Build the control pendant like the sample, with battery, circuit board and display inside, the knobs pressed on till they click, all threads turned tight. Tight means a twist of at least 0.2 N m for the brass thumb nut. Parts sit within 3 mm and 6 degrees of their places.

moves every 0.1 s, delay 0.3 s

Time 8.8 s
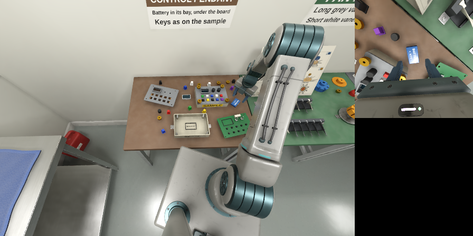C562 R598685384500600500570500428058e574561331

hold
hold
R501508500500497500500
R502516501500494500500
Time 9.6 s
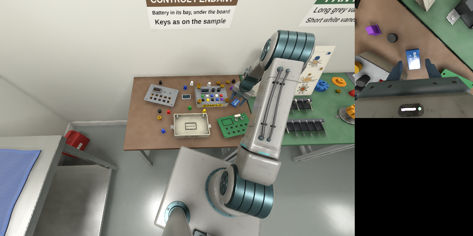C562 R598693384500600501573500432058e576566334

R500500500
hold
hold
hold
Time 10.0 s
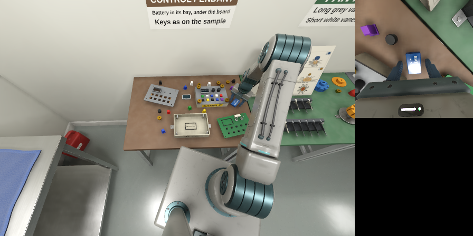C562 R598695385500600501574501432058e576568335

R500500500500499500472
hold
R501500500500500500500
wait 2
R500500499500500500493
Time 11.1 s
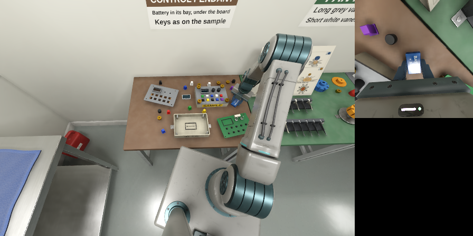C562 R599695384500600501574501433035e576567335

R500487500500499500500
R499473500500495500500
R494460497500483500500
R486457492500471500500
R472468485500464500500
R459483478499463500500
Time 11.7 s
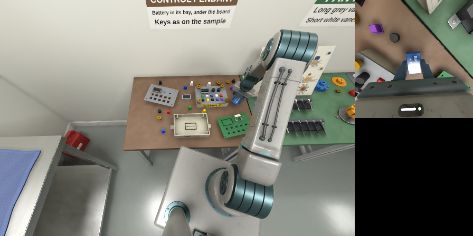C562 R598686384500600501581501441035e576560331

R453495474499463500500
R452498473500463500500
R452500473500463500500
R452500473500463500500
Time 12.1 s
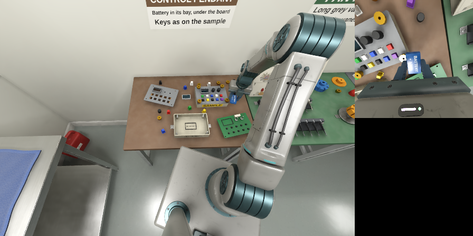C562 R583677376500600501599500490035e572549322

R452500473499463500500
R453499473499463500500
R453500473500463500500
R452500474500464500500
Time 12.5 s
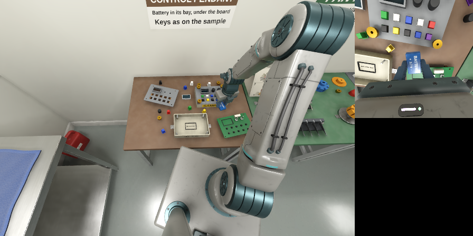C562 R563677364500600501590499543035e565543318

R452500473500464500500
R453500473499463500500
R453503473499463501500
R456508476500464501500
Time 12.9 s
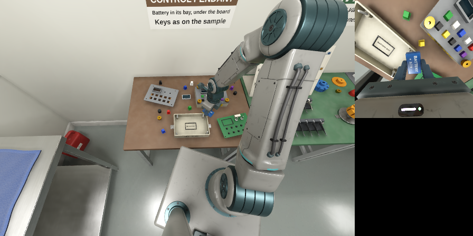C562 R542677353500600502556498583035e556539316

R469518483500470500500
R483527490500477500500
R494528496500487500500
R499522499
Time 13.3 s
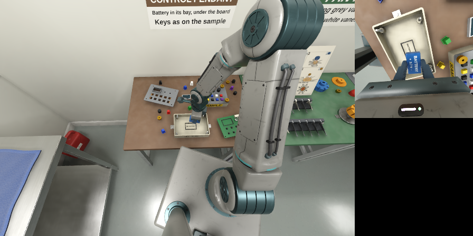C562 R525681343500600501508499600035e546541318

R500516500
R501511500
R501506501500500500500
hold
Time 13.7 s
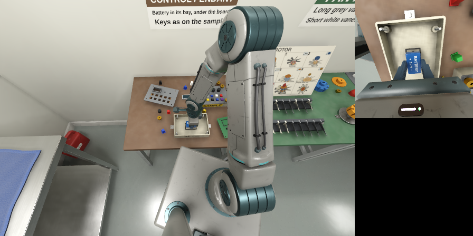C562 R523691342500600501496499600035e539548324

hold
R500499500
hold
R500502499
R500504499500501501500
R500505499
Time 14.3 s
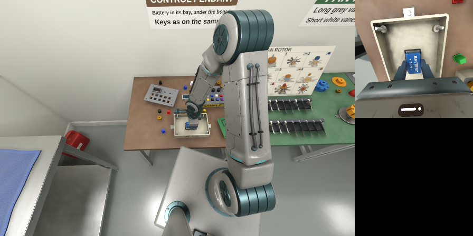C562 R523692342500600501496499600035e538549324

R500505500
R500504500
R500502500
R500500500
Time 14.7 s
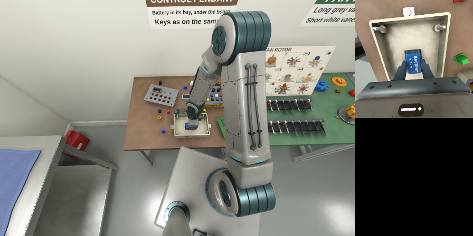C562 R523694342499600501497499600035e537550326

hold
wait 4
R500500500500500500510
R500500500500500500509
hold
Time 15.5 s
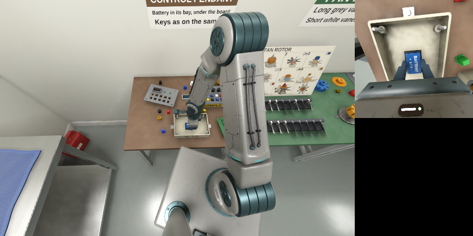C562 R523695342499600501497499600035e537550326

hold
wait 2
R501488500500501500500
R502475500500503500500
R506464501500511500500
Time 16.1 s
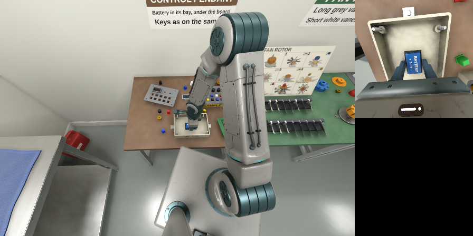C562 R523695342499600501497499600044e537551326

R513462503500518500500
R527471506500523500500
R540484508499524500500
R547494510499524500500
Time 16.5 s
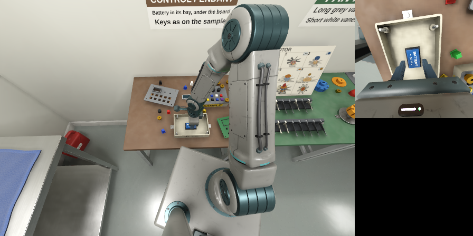C562 R525684343499600501508499600044e546541318

R548498511500523500500
R548500510500523500500
R548500510500523500500
R549500510500524500500
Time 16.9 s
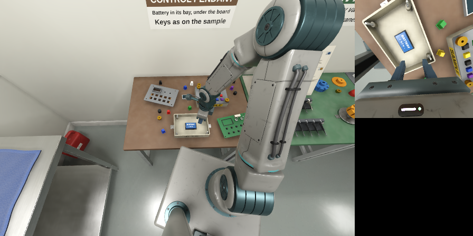C562 R542677346499600501541499591044e558538314

R549500510500524500500
R548500510500523500500
R548500510500523500500
R548500510500524499500
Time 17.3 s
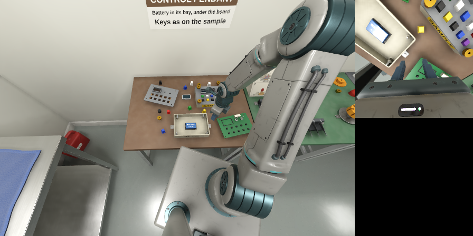C562 R562677350499600501570500572044e570539313

R547501510500523499500
R539504508500520500500
R531507506500516500500
R520511504500511500500
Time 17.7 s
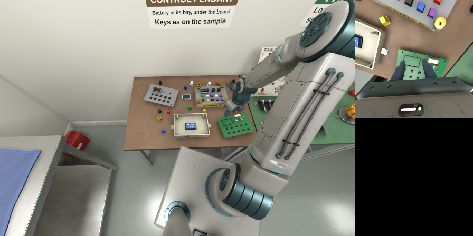C562 R582677355500600501590500544044e579542312

R510513502500506500500
R504509501500503499500
hold
R499500500
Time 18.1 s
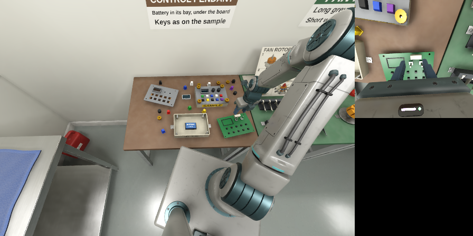C562 R594681357499600501597500525044e585546315

hold
R500501500500500500508
R500508500
R500516500
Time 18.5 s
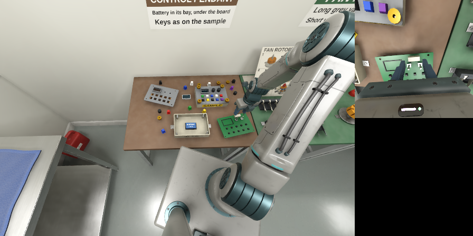C562 R594682357500600501597500523044e584547316

R500518500
R500515500
R500511500
R500508500
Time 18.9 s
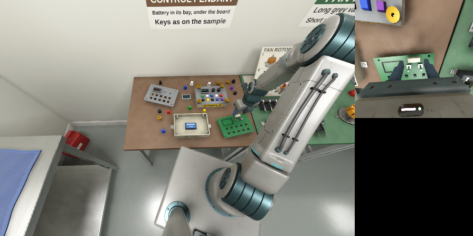C562 R594687357500600501597500523052e585550319

R500504500
hold
hold
R500500500500500500460
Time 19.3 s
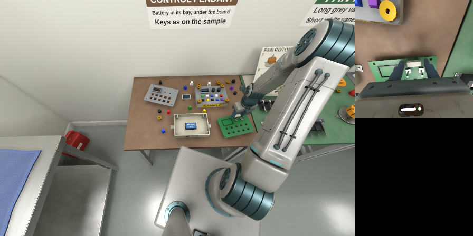C562 R594691357500600501597500523052e585553321

R500500500500500500460
R500500500500500500460
hold
hold
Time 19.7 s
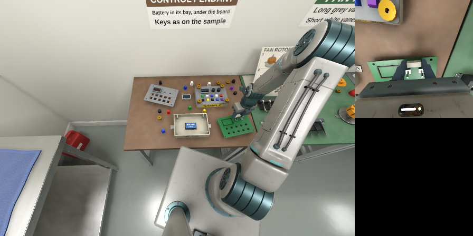C562 R594691357500600501597500523035e585553321

hold
R500488500
R497475499
R485466498500501500500
R471467497500502500500
R457478497500503500500
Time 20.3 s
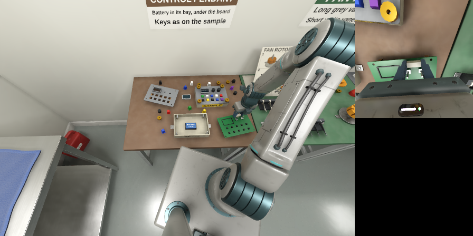C562 R594686357500600501597499523035e584549318

R448491496500504501500
R444499496499505501500
R444500496499505500500
R444499496500505500500
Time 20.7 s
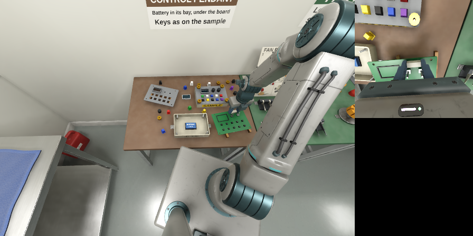C562 R578677356500600502598500519035e572541314

R444499495500505500500
R445500495499505500500
R446500496499504500500
R453500497500504501500
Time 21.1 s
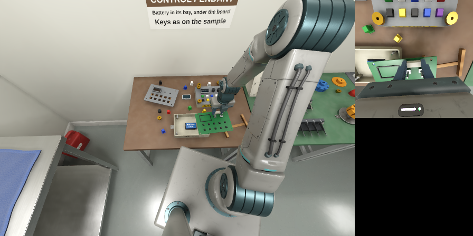C562 R554677354500600501599500511035e556539316

R462502498500503501500
R474506498500502501500
R482510499500502500500
R491511499
